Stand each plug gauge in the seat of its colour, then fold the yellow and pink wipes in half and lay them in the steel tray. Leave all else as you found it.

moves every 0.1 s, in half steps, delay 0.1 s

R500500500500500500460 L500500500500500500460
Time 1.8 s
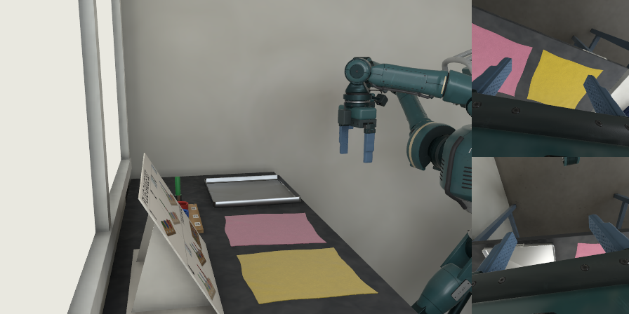C512 R605567667500600500527500404110e656528719 L576567558500600500528500404110e646528535

R500502503493508502460 L501502498500492500460
R504504508485522503460 L502502494501482498460
R505506509472536505460 L505504491504468498460
R506508508459548505460 L507506488504454498460
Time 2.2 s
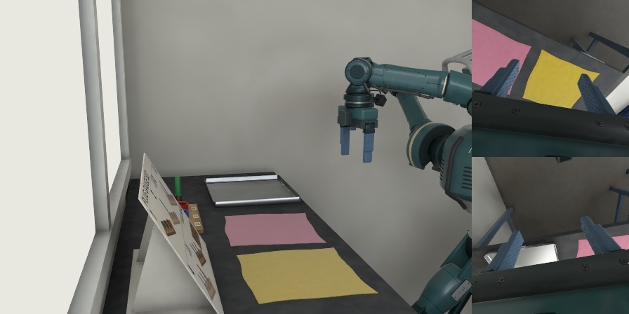C512 R605567668498600492516492402084e657531722 L576567557500600501538501407085e647528535

R506508499450554500466e530584558 L510508485504446498465
R503508487443552494500e525588552 L508508484507442498500e510500475
R497506469438544487500e511590543 L508510481507438498500e510504469
R493502455436536480500e503580531 L507510482507438498500e512506463
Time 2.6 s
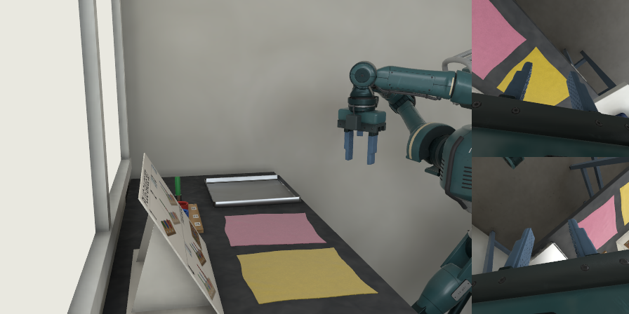C512 R606570665489586451475450417045e663554737 L579569553501600506576503435045e650528529

R486498444433526471500e493562520 L508508484508440499500
R479492438433518465500e483546512 L507508482510440500500e519502464
R473490433436512458500 L507508482510438503500e522504461
R465488429439506452500 L506510484510438503500e525508458
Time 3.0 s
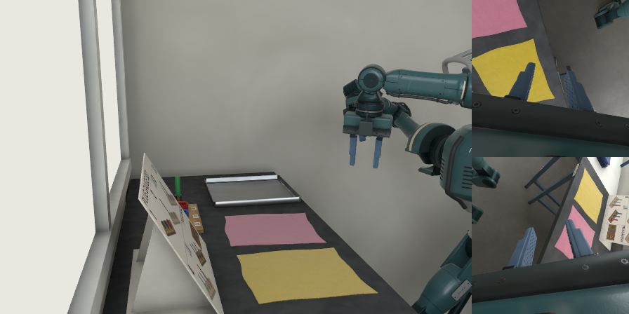C512 R602569653496559419451428450045e662563740 L580571550497599512596506471046e652528523

R455488426444506448500 L504508483510440503500e526506459
R445486426452510442500 L504508483512440505500e531502463
R436480424460514436500 L505508481512440507500e532504462
R428472424467518433500e391602456 L505508481512440507500
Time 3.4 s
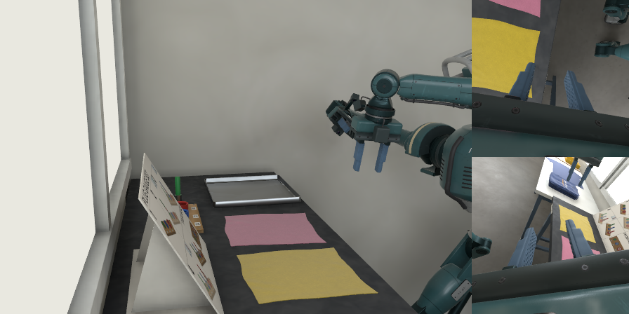C512 R592566637507522403420443481045e644576739 L581573546487598516598511518046e658529515

R422470425478522430500e403566445 L503508481514440509500
R425472422493522427500e406530438 L505506481514440509500e537504465
R426484426511524431500e416492438 L504506480512442510500e533510463
R427500434531530440500 L502510478513442513500e534512466
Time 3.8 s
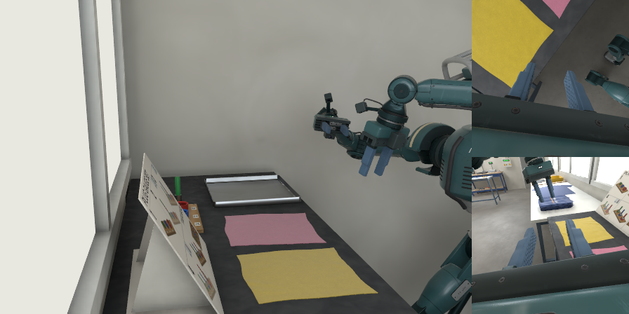C512 R576561619500509400400492499045e621592726 L582574542472595516579513560046e667530507

R434510458544538451500 L504508480513442513500e534514468
R440518479549546460500 L504506480513442516500e533514470
R447526498550554468500 L502506478513442516500e530514473
R455534510549560473500 L504504477513440516500e526516475
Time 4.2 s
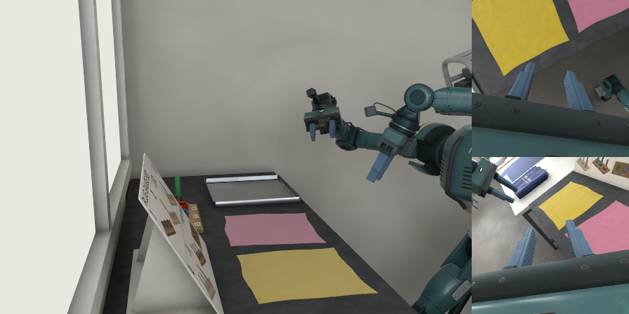C512 R562564610481543412408522531045e607581715 L583576537456589509544513589046e674533500

R468542523546564479500 L504506477513442519500e524510481
R482548534544566485500 L504506477512442520500e520508485
R491548542539566491500 L505506478510444519500e513506490
R496542546533566498500 L505504481510450516500e509504495
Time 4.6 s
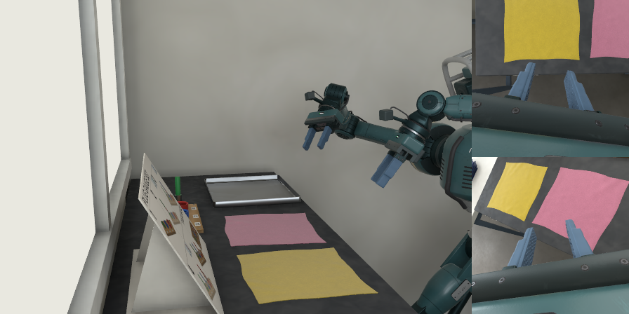C512 R557573616455572448437516576045e604568709 L583578532443582495500507600046e679535496

R498528543526558503500 L504504483508460515500e502508494
R499512533516544506500 L503502487505472509500e499508494
R499504520506526505500 L501502493503484505500
R498502509503510503500
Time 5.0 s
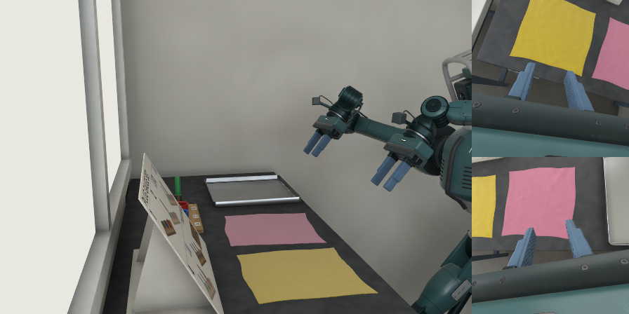C512 R556578624439577480470501596045e603563704 L584578528438577483474500596046e680537495

L500500500500498500500
hold
hold
B503499500
B511496501
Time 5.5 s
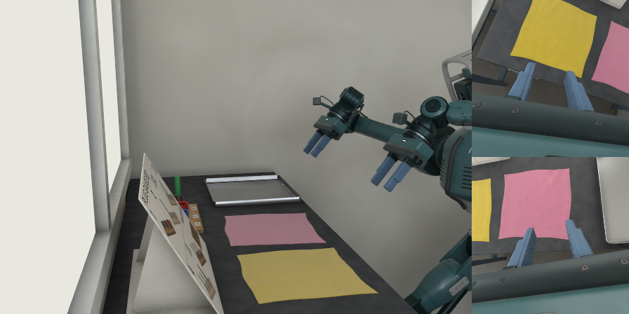C512 R556578624438576482472500596045e603562704 L584578528438576482472500596046e680536495

B521491502
R497502500 B532486503
B541483503
B548480504
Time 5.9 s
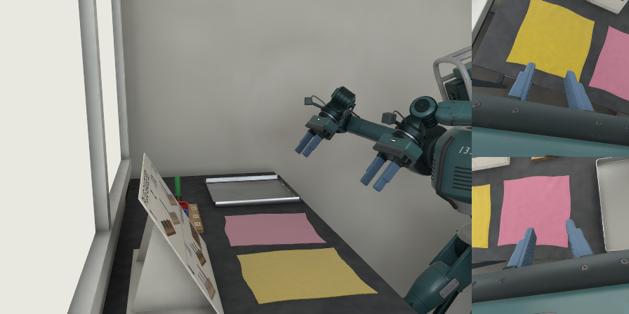C512 R545578625438576482472500596045e588562705 L573578529438576482471500596046e666536496

B554478504
B558476505
B560475505
B560475505
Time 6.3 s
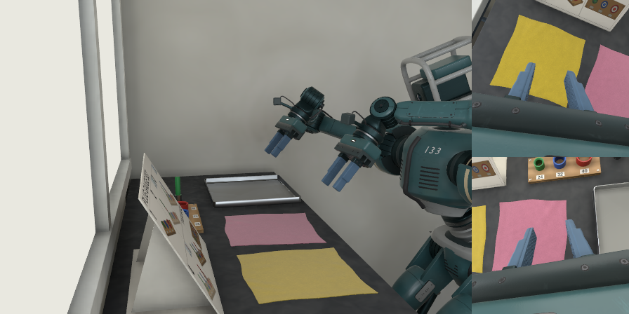C512 R522578625438576481471500596045e567562705 L552578530439577481470500595046e648536498

B558476504
B554478504
B548480504
B541483504
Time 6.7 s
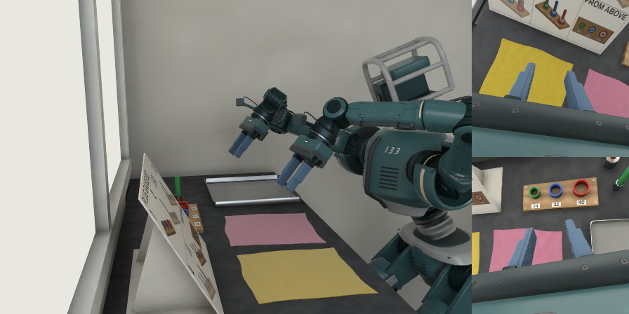C512 R494578626439576480469500595045e538562706 L525578531439577480469500595046e622536500

B533487503
B523491502
B513495501
hold
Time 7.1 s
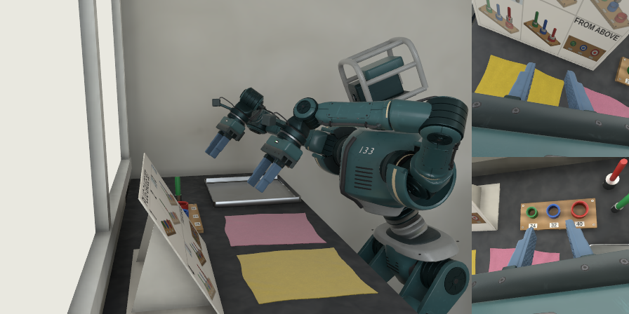C512 R477578625439577480468500595045e521562707 L509578530439577479468500595046e607536501

hold
hold
hold
hold
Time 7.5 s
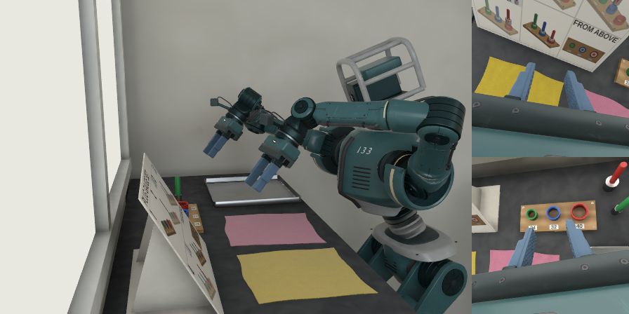C512 R477578625439576480468500595045e520562707 L509578530439577479468500595046e606536501

R490510518501502498500
R478520539500504497500
R467530558501506496500
R460538570502508494500
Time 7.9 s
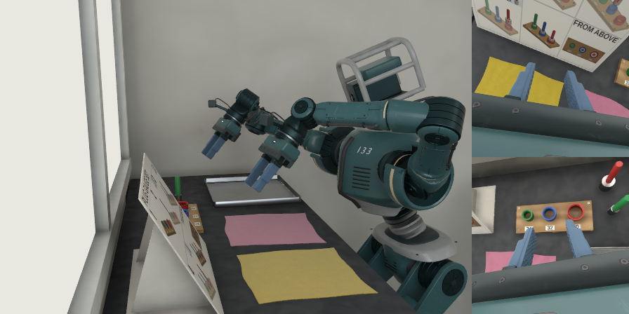C512 R474580629439577481470500595045e521564709 L509578530439577479468500595046e606536501

R457540576501510493500
R456542578501510493500
R456540578502510494500
R456540578502510494500
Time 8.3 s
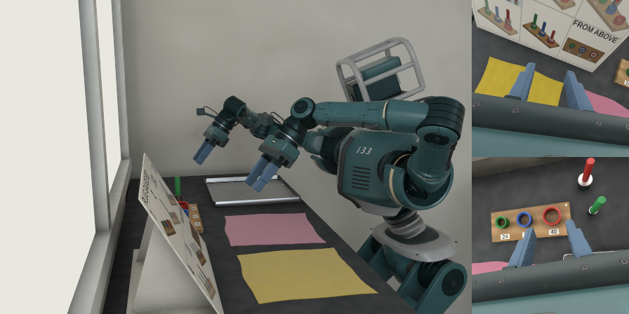C512 R465589645442580485476501597045e526570718 L509578530439577479468500595046e606536501

R459538575502508494500
R461538572502508494500e519508521
R470530555501508496500
R479518537
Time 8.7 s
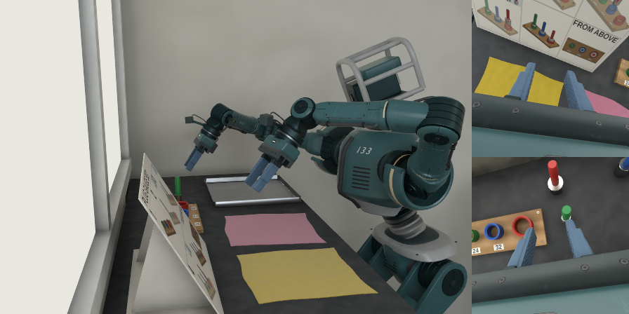C512 R456598662446583490483500598045e530574724 L509578530439577479468500595046e606536501

R489510519500502500500
hold
R500500500
hold
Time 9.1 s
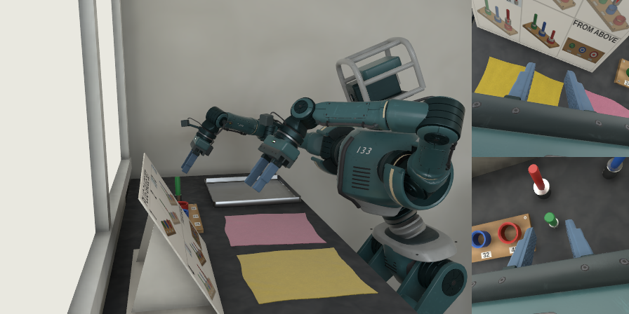C512 R453600667446584492485500599045e532575726 L509578530439577479468500595046e606536501

R498504499
R490522500
R480544496501500498500
R473556495
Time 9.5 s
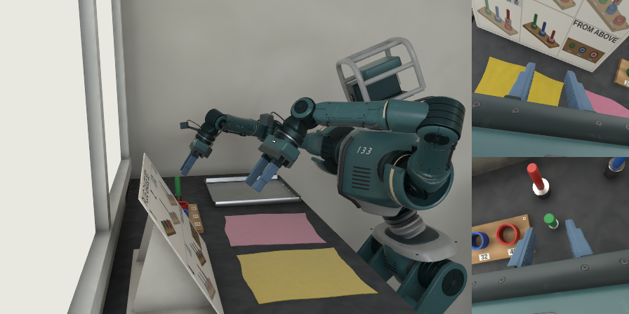C512 R452604667446584492485500599045e531575725 L509578530439577479468500595046e606536501

R470556496
R471548497
R477536496
R488520498
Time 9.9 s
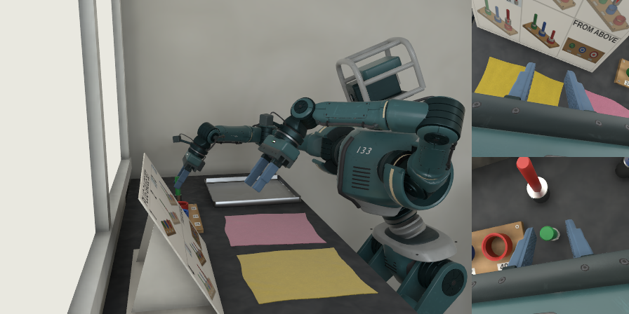C512 R445615666447584492485500599045e529578723 L509578530439577479468500595046e606536501

hold
hold
R500500500500500500460
R500500500500500500460
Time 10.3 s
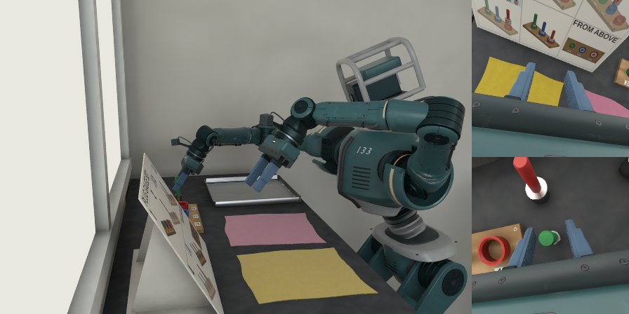C512 R445617666446584492485500599045e528579722 L509578530439577479468500595046e606536501

R500500500500500500460
hold
hold
hold
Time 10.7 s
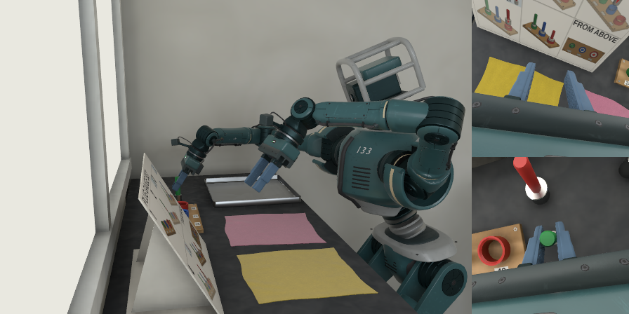C512 R445617666446584492485500599018e528579722 L509578530439577479468500595046e606536501

hold
hold
R501472496
R504444485
R513432456500494500500
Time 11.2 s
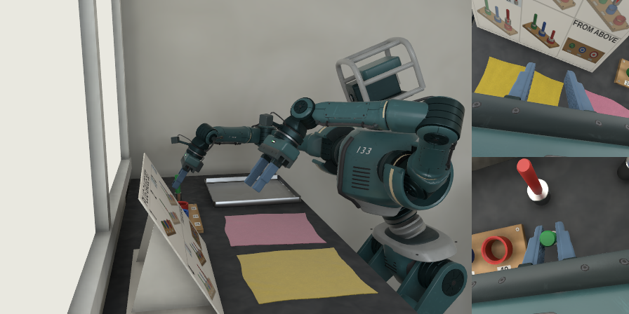C512 R445613666447584492485500599017e528579722 L509578531439577479468500595046e606536501

R522442430500490500500
R527466408499486502500e476480467
R532490396499484502500e470484457
R534500390500482500500e470490454
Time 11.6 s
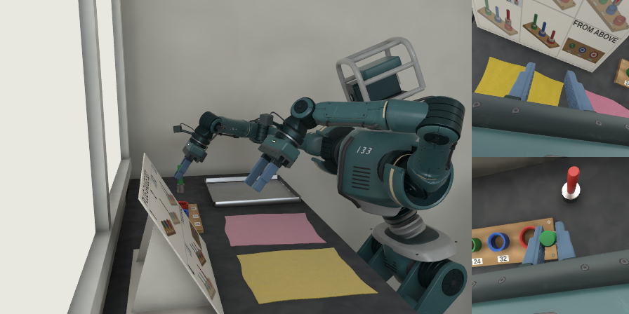C512 R450603649447584487477500597017e523574716 L509578530439577479468500595046e606536501

R534502390500482500500e468494448
R533502392498482499500e469494443
R531502393498482499500e470496439
R531502393500482500500e473492436
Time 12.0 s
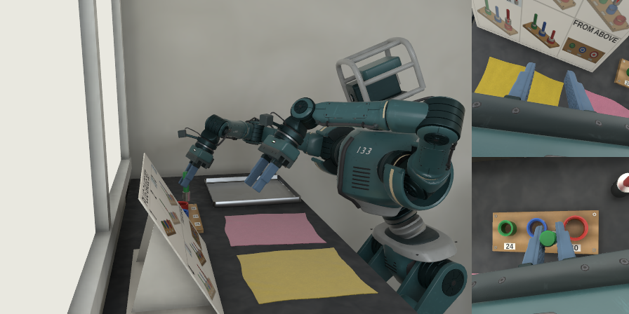C512 R457604625450584480464500593017e516573705 L509578530439577479468500595046e606537501

R532502399499484502500
R527500418499486502500
R519500443500490500500
R509500471
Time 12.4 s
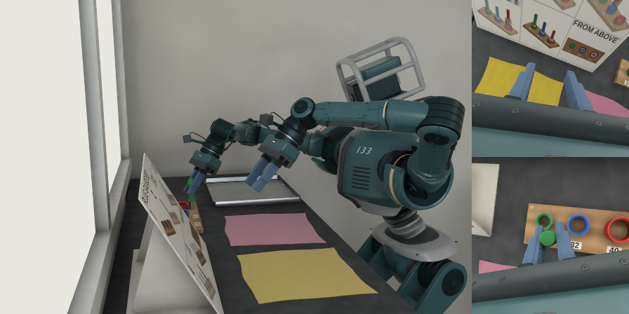C512 R463604605452584475453500588017e511571691 L509578530439577479468500595046e606536501

hold
hold
R500498500
R498498499
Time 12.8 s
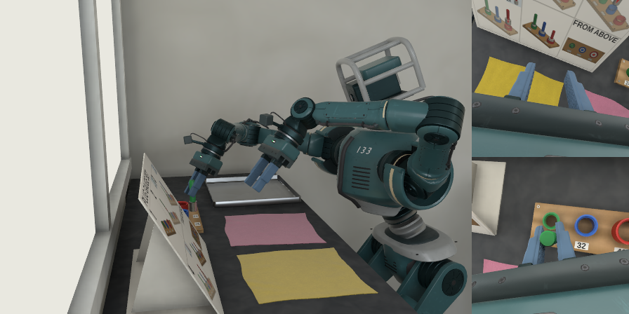C512 R463604603452584474453500588017e510571688 L509578530439577479468500595046e606536501

R485500490
R470504480
R465510479
R472514484
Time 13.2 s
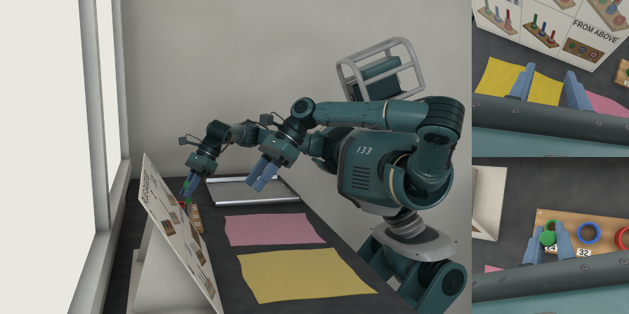C512 R459605600452584474452500588017e510572685 L509578530439577479468500595046e606536501

R484518492
R495522496
R500524500
R500524500
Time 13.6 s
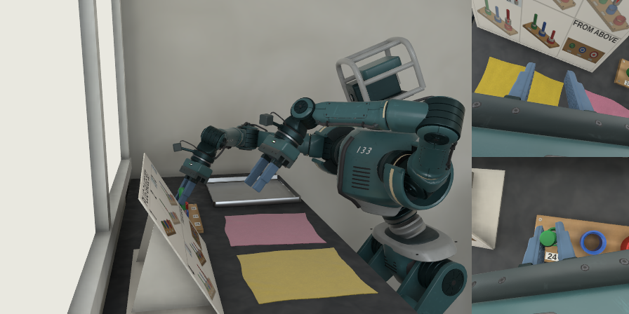C512 R456609598452584474452500588017e509574682 L509578530439577479468500595046e606536501

R502524501
R502520501
R502512501
hold
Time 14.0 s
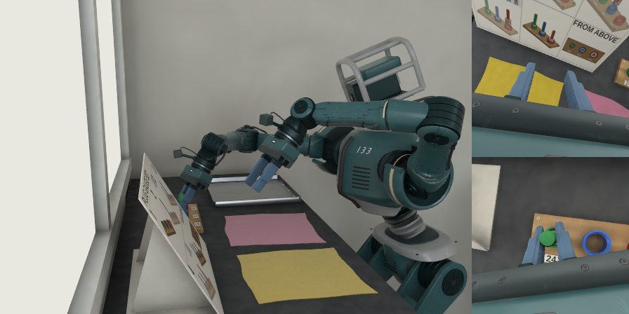C512 R456614598451583474452500588017e509576683 L509578530439577479468500595046e606536501

hold
R500506500500500497529
hold
hold
hold
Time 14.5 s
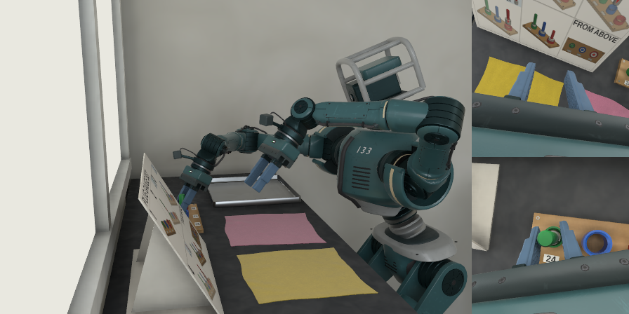C512 R456614598452584474453500588033e509576683 L509578530439577479468500595046e606536501

hold
hold
R506486502
R515464507500500503500
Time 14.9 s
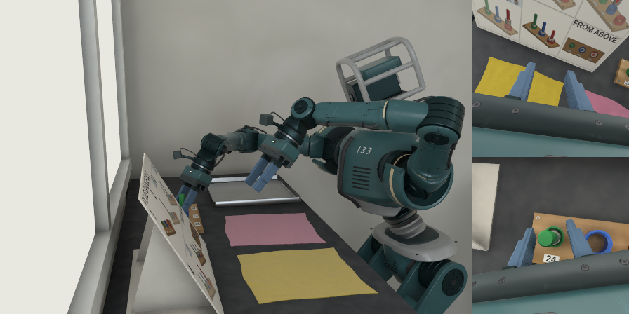C512 R456614598452584474452500588046e509576683 L509578530439577479468500595046e606536501

R517446520
R513440537499504502500
R499450561499510502500 L500500500
R481474583500516503500e518488557
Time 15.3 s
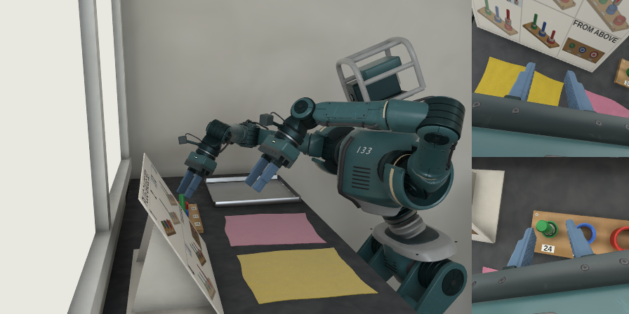C512 R459603604450583474454500589046e510572687 L509578530439577479468500595046e606536501

R466494597499520504500e521494562 L501500498
R461502600499520504500
R461502600499520504500
R462502601500520503500
